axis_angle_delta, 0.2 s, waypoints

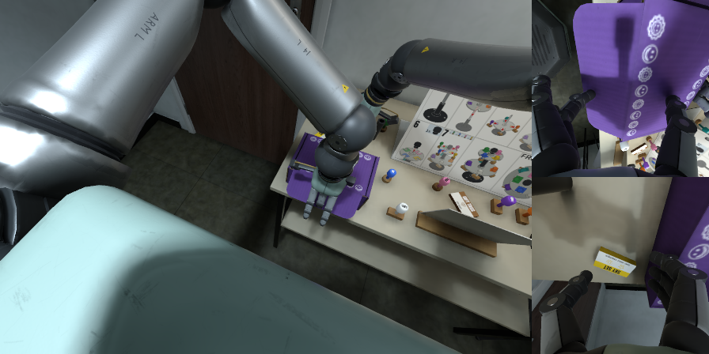R 682 24 86, 5 27 -96, -99 -7 -7, 84, tips 0 -51 145, 23 49 147, 0 50 146, -23 50 146. L 465 9 82, 29 -5 -96, 96 1 29, 105, tips 0 78 144, 23 -96 134, 0 -45 147, -23 -96 134. Base. Head 25 60. Camera 116 29 665, 45 21 -87, 42 -91 0

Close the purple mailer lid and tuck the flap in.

right position: 0.0 0.0 0.0; rotation: -0.20 -0.12 -0.97 0.2; gripper: 8.4; thumb: 0.0 0.0 0.0; index: 0.0 0.1 0.0; middle: 0.0 0.0 0.0; ring: 0.0 -0.1 0.0
left position: 1.4 0.0 -0.3; rotation: -0.04 -1.00 0.05 4.6; gripper: 9.5; thumb: 0.0 0.0 0.0; index: 0.0 -0.1 -0.1; middle: 0.0 0.4 -0.2; ring: 0.0 0.0 0.0
base: 0.0 0.0 0.0
